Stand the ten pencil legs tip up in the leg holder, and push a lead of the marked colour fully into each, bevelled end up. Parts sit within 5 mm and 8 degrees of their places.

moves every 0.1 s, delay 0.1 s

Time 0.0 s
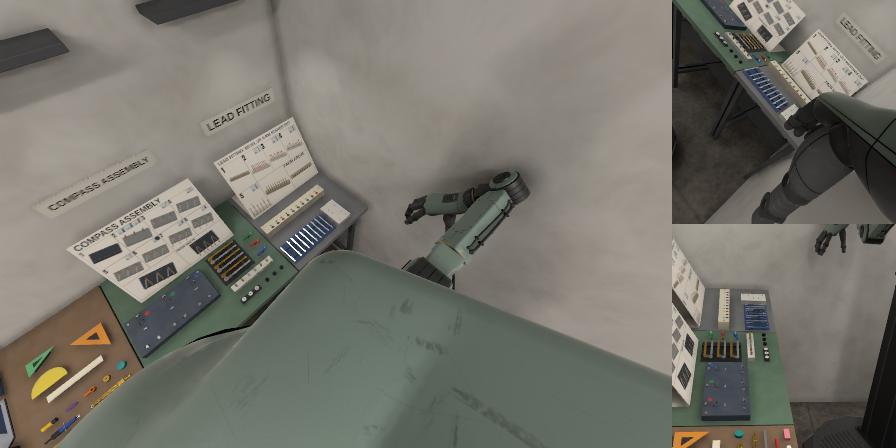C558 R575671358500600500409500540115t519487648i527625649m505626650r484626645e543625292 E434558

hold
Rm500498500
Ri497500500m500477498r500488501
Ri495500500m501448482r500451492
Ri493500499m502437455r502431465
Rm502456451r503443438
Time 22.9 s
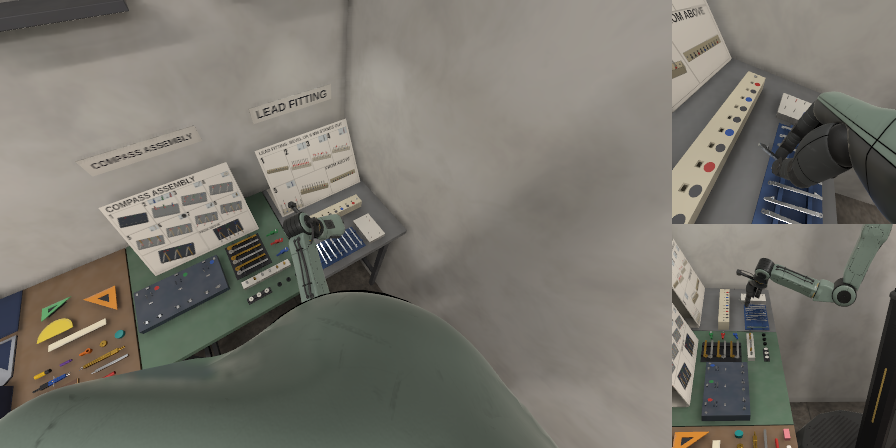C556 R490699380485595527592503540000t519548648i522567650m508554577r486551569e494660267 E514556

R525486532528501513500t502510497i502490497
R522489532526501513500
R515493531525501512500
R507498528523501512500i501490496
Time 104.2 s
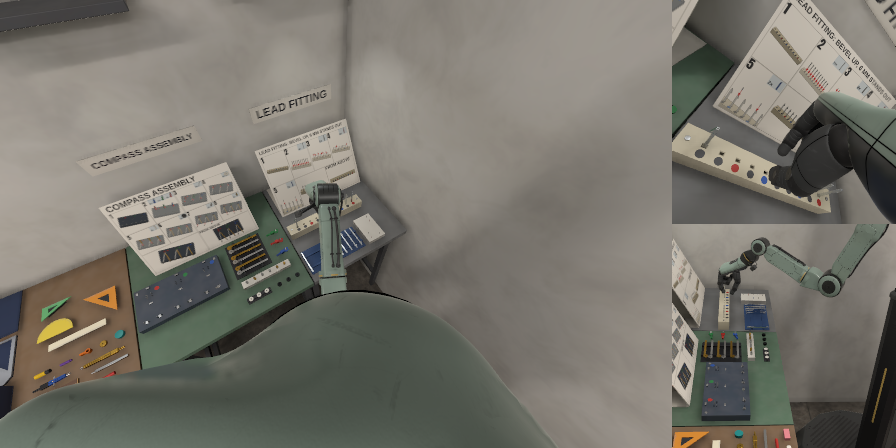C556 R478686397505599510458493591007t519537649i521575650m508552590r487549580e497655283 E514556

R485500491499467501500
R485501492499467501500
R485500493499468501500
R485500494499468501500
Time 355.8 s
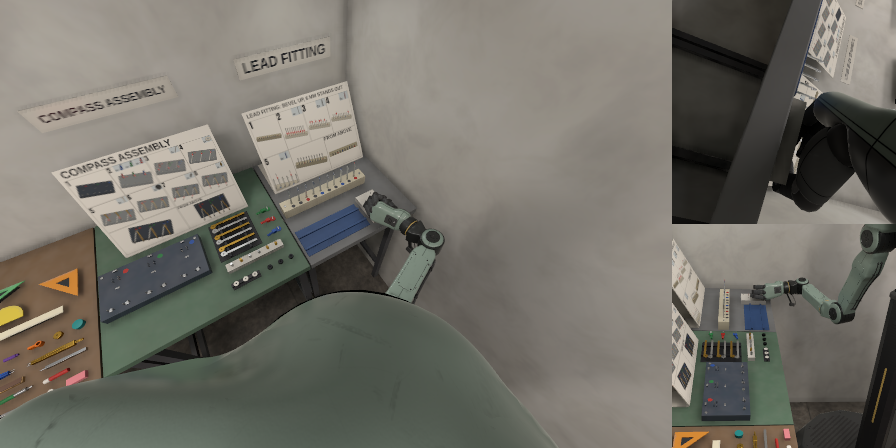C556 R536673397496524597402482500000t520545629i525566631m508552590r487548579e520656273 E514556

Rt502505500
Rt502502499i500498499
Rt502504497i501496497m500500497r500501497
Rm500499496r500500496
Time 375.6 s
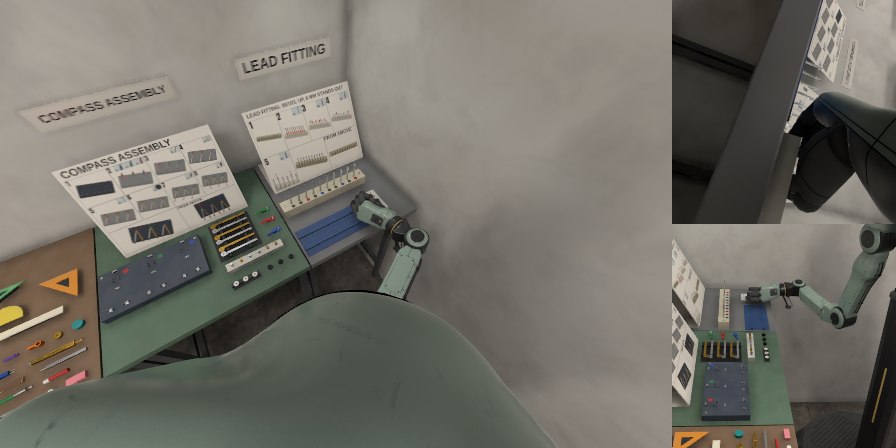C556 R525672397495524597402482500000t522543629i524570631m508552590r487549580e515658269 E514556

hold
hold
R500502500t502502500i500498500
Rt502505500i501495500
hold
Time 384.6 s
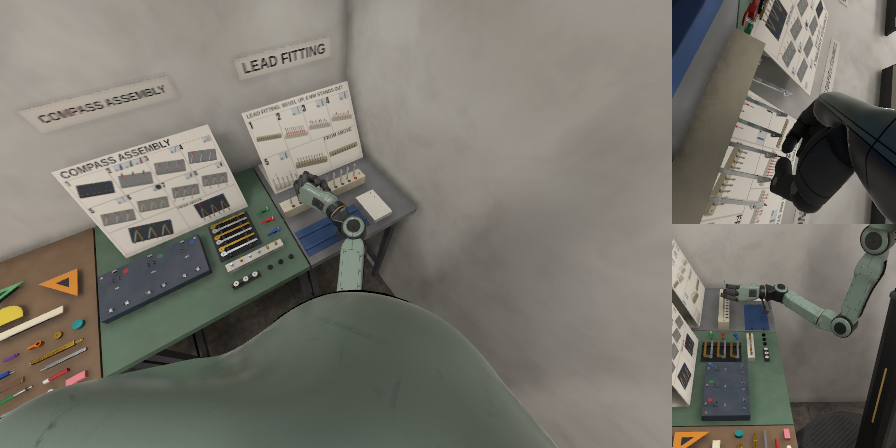C556 R476650402493510599404472496000t522542629i524571631m508552589r486548579e502661263 E514556

R500494500
R500497500
R500499500
hold
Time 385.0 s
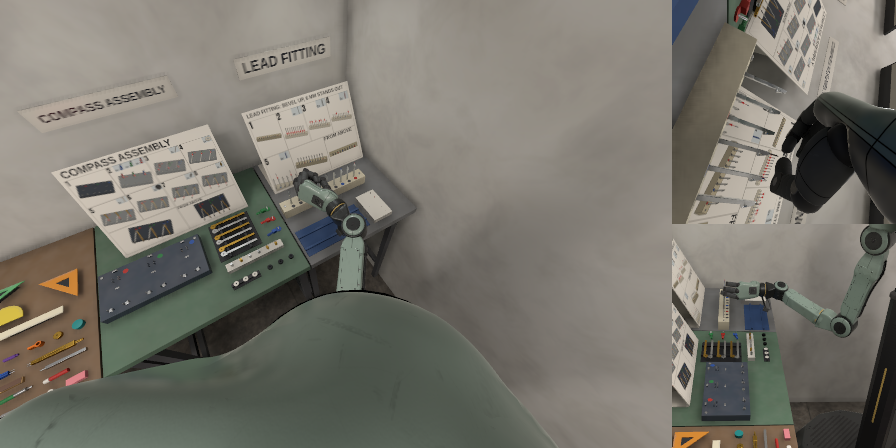C556 R476648402493510599404472496000t522542629i524571631m508552590r486548579e502661263 E514556

hold
R500499500496500501500t500504500i500497500
R500498500491500501500t500505500i500495500
R500498500486499502500t500505500i501495500
R500497501482499502500t500504500i501495500
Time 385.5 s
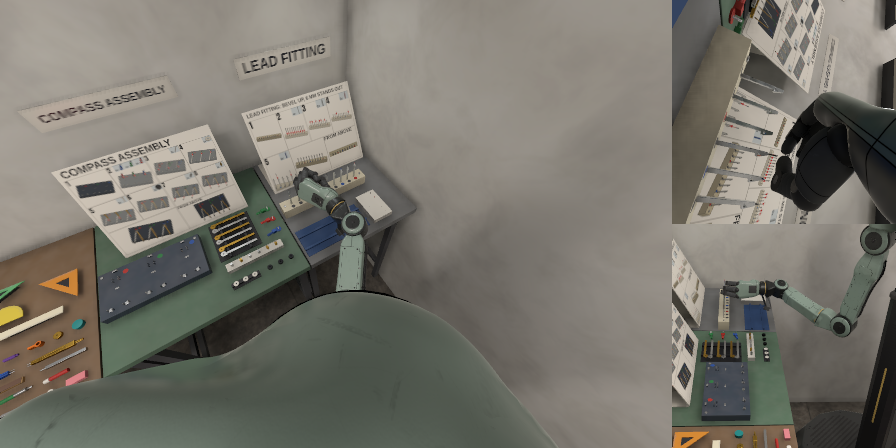C556 R476648402493517598404471498000t522545629i524568631m508552590r486548579e502660264 E514556

R501497502479499502500t500504500i500496500
R501497502477498503500t500502498i500497498m500501499
R501497502475498503500t502511494i502489494m500500497r500501498
R501496502472499503500t503518488i504482488m500499496r500500496
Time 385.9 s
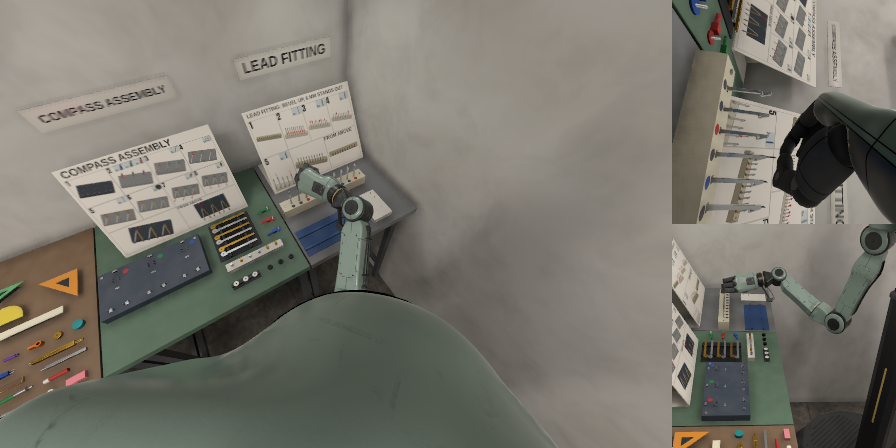C556 R476648402489545589405468505000t522549629i525564631m508552589r486548579e503658273 E514556

R501496503469499503500t504522486i505479486m500500496
R501497503468498503500m500500496r500500497
R501497503468498504500m500500496r500500497
R500498503468498504500t504522485m500500496r500501497
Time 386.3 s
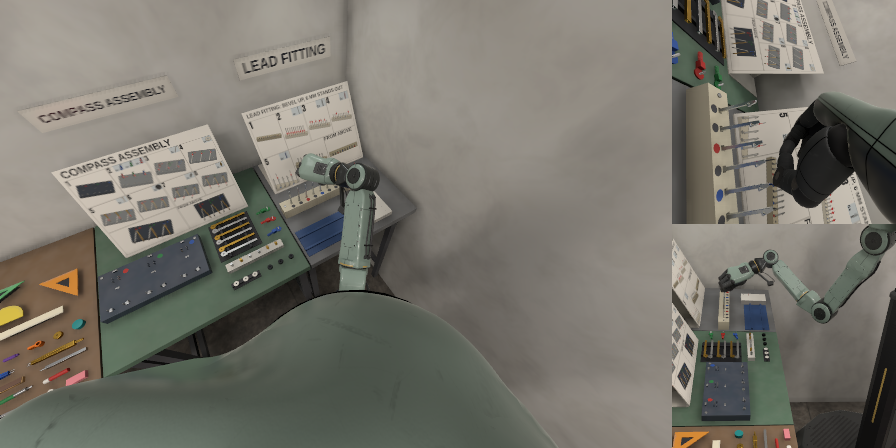C556 R476648402485578560407469517000t522549628i525562630m508552584r486548575e506651291 E514556

R500498503469498504500m500500496r500501497
R500498503472498503500m500500496r500501497
R501499503477498502500m500500497r500501497
R500502503484499502500m500501498r500501497
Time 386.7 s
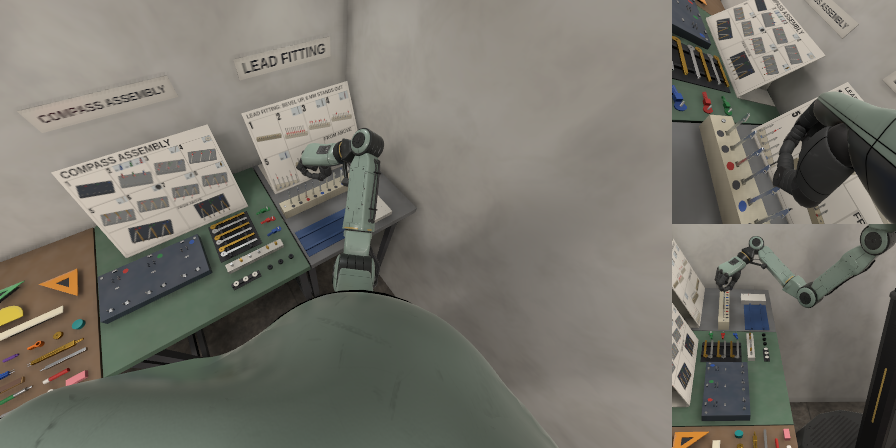C556 R476649402479596519408474528000t522549628i525562630m509552579r486550571e508638310 E514556

R499506503492500501500m500501498r500501498
R498506502m500502498r500501498
R499502501500500500500r500501499
hold
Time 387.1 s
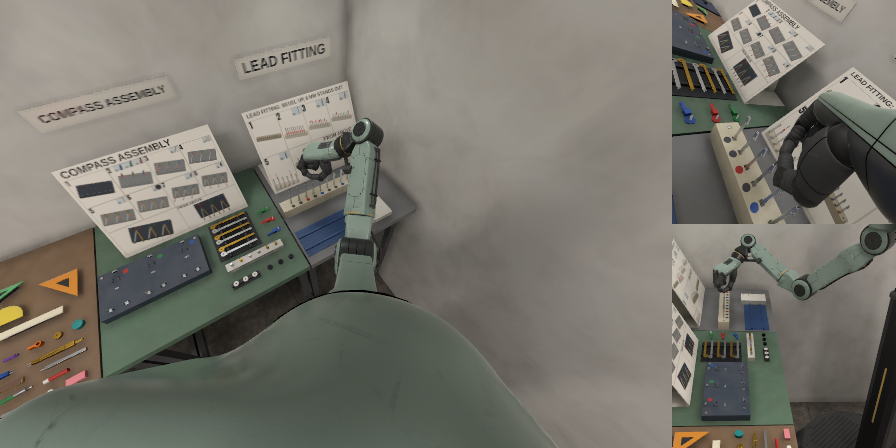C556 R476650402477597504408477531000t522549628i525562630m509554576r486551568e509633316 E514556

hold
R500502500
R500503500
R500503500
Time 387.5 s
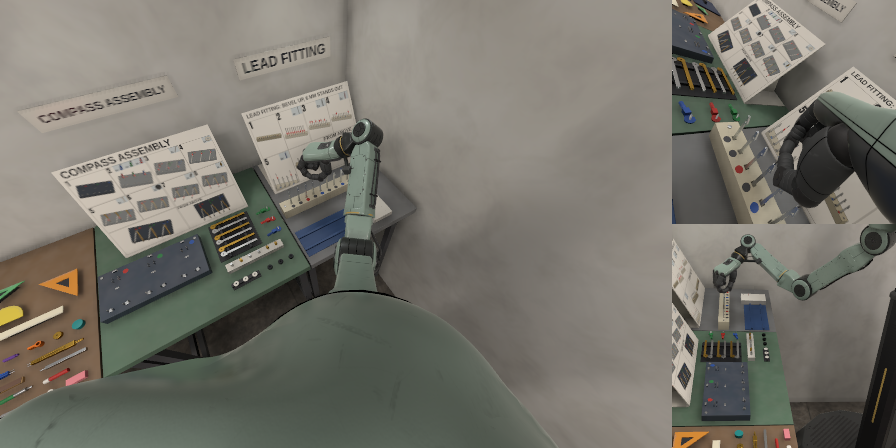C556 R476651402477597504408477531000t522549628i525562630m509554575r486552567e509633316 E514556

R500502500
R501503500
R501504500
R500505500
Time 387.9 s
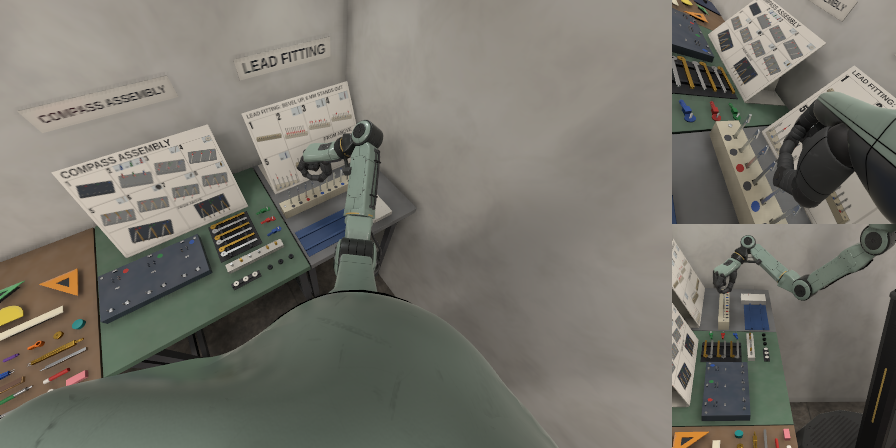C556 R476652402477597504408477531000t522549628i525562630m509554575r486552567e509633316 E514556

R500507499
R499508499
R498509499
R497509499
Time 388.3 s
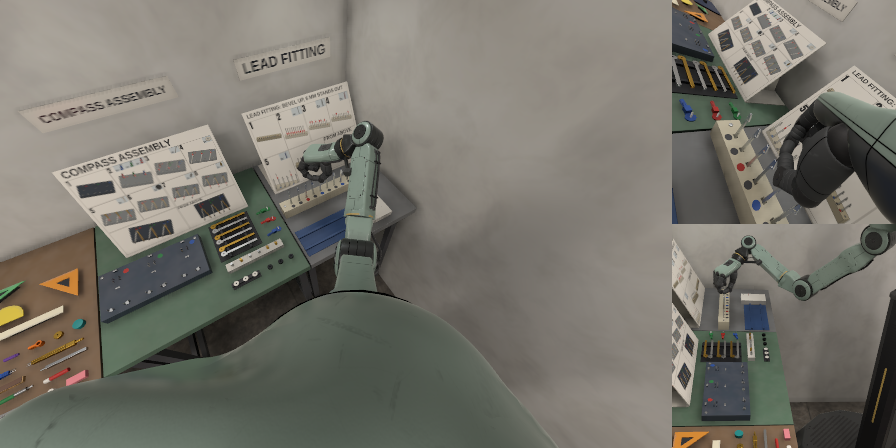C556 R476652403477597504408477531000t522549628i525562629m509554575r486552567e509634316 E514556

R496509499t504522486
hold
R496508499
hold
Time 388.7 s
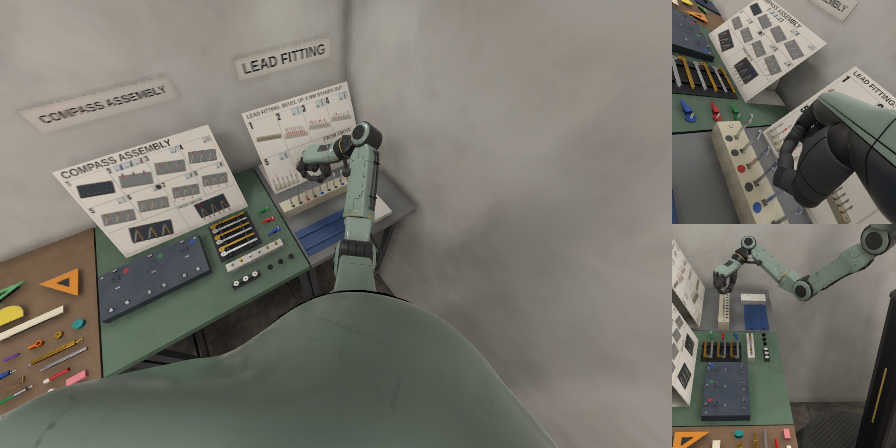C556 R475652402477597504408477531000t522549628i525562629m509554575r486552567e509634316 E514556

hold
hold
hold
hold
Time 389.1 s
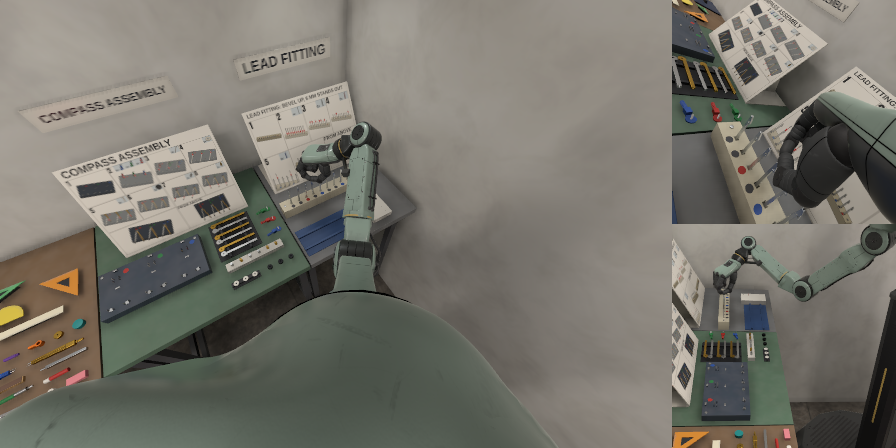C556 R475652402477597504408477531000t522549628i525562629m509554575r486552567e508634316 E514556

R498509501
hold
hold
hold
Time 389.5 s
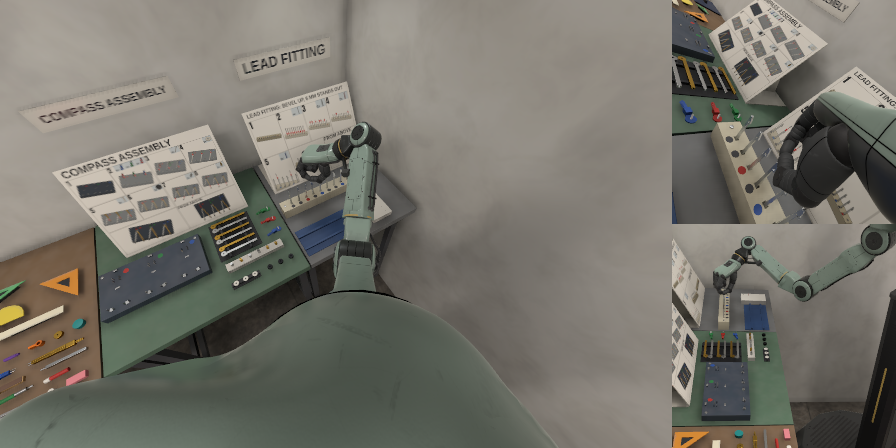C556 R474652402477597504408477531000t522549628i525562629m509554575r486552567e508634316 E514556

hold
R497509501
hold
Rt504521487i504482488
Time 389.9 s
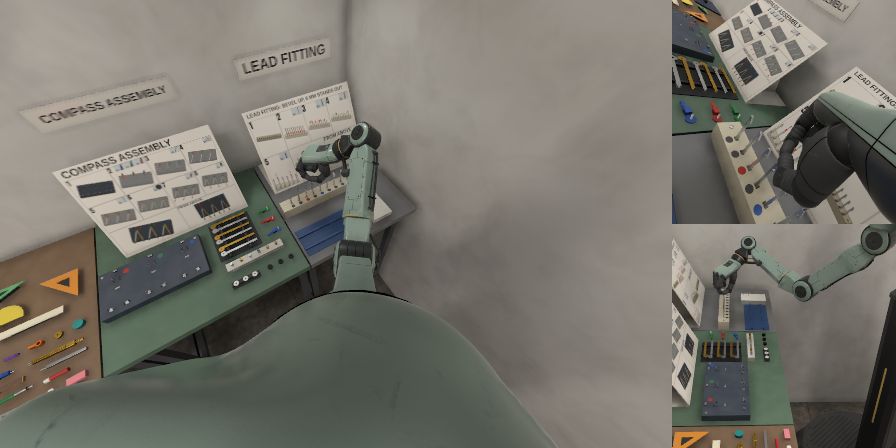C556 R474652402477597504408477531000t522549628i525562629m509554575r486552567e508634316 E514556

Rt503519489i503484490m500499501
Rt503516491i503486492m500499502r500500501
Rt502513493i502489494m500499502r500499502
R498509500t502510495i502491496m500500503r500499503
R499510500t501508497i501494498m500500503r500499503
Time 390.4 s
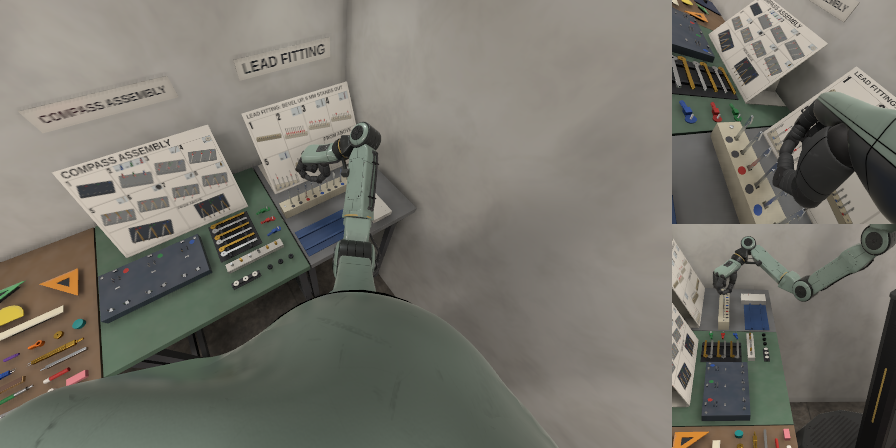C556 R474652402477597504408477531000t522549628i526562629m509553577r486551569e508634316 E514556

R499511500t500505499i498497500m500500504r500499503
R499512500t500503500i496499501m499499504r500499503
R500513501m499499504r500499503
R501514502t501504499i500497500r500499503
